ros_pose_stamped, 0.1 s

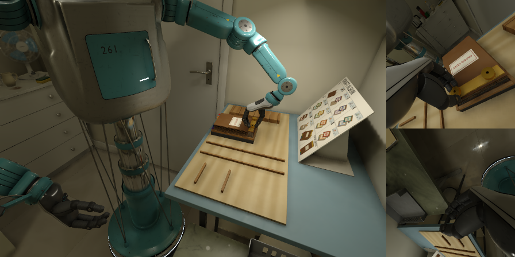R 369 -242 116, 70 72 -2, -4 1 -100, 24, tips 15 27 124, 21 67 125, 5 66 125. L 351 447 92, 0 0 -100, 83 56 0, 17, tips 14 -29 124, 24 -62 125, 6 -60 126. Base. Camera 741 -268 540, -64 57 -52, 67 74 -1
right_pose: {position: {x: 0.3693, y: -0.2424, z: 0.1159}, orientation: {x: -0.656, y: 0.282, z: -0.250, w: 0.654}}
right_gripper: {position: 0.0242}
right_thumb: {thumb_x: 0.0147, thumb_y: 0.0273, thumb_z: 0.1245}
right_index: {index_x: 0.0215, index_y: 0.0666, index_z: 0.1251}
right_middle: {middle_x: 0.0046, middle_y: 0.0662, middle_z: 0.1253}
left_pose: {position: {x: 0.3512, y: 0.4472, z: 0.0922}, orientation: {x: 0.468, y: 0.884, z: -0.001, w: 0.001}}
left_gripper: {position: 0.0172}
left_thumb: {thumb_x: 0.0141, thumb_y: -0.0289, thumb_z: 0.1242}
left_index: {index_x: 0.0236, index_y: -0.0619, index_z: 0.1254}
left_middle: {middle_x: 0.0061, middle_y: -0.0603, middle_z: 0.1256}
base: {forward: 0.0000, left: 0.0000, turn_left: 0.000}

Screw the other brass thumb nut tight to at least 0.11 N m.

right_pose: {position: {x: 0.3693, y: -0.2423, z: 0.1159}, orientation: {x: -0.656, y: 0.282, z: -0.250, w: 0.654}}
right_gripper: {position: 0.0246}
right_thumb: {thumb_x: 0.0147, thumb_y: 0.0274, thumb_z: 0.1245}
right_index: {index_x: 0.0213, index_y: 0.0670, index_z: 0.1252}
right_middle: {middle_x: 0.0046, middle_y: 0.0656, middle_z: 0.1253}
left_pose: {position: {x: 0.3512, y: 0.4471, z: 0.0923}, orientation: {x: 0.429, y: 0.903, z: -0.001, w: 0.001}}
left_gripper: {position: 0.0028}
left_thumb: {thumb_x: 0.0141, thumb_y: -0.0309, thumb_z: 0.1242}
left_index: {index_x: 0.0236, index_y: -0.0599, index_z: 0.1254}
left_middle: {middle_x: 0.0060, middle_y: -0.0593, middle_z: 0.1256}
